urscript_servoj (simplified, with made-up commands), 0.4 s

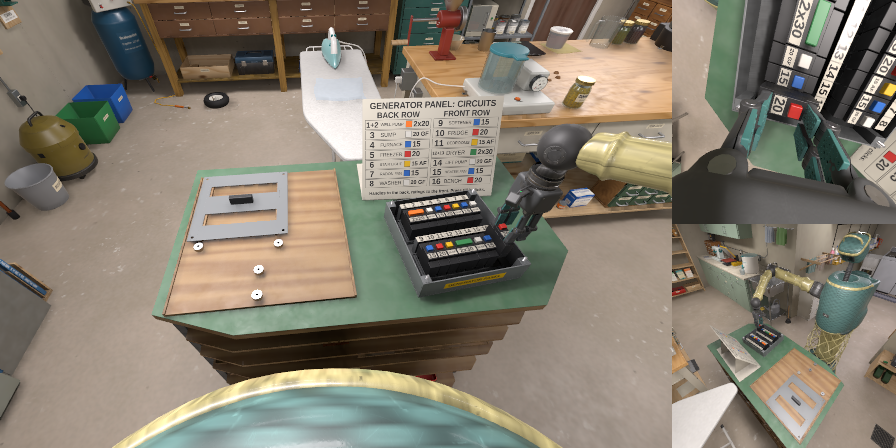R joints 125 72 45 116 -85 -75 -61, 619 -442 998, 0 2 -100, 98 18 0, 41. Torso joints 719. Base. Head -1 48. Camera 130 -3 1566, 67 -1 -74, -2 -100 0
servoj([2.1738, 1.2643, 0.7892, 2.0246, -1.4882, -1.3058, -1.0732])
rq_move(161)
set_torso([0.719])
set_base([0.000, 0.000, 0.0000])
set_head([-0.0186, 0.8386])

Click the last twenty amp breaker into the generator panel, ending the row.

servoj([2.1147, 1.2574, 0.7836, 2.0191, -1.5259, -1.2497, -1.0641])
rq_move(184)
set_base([0.000, 0.000, -0.0004])
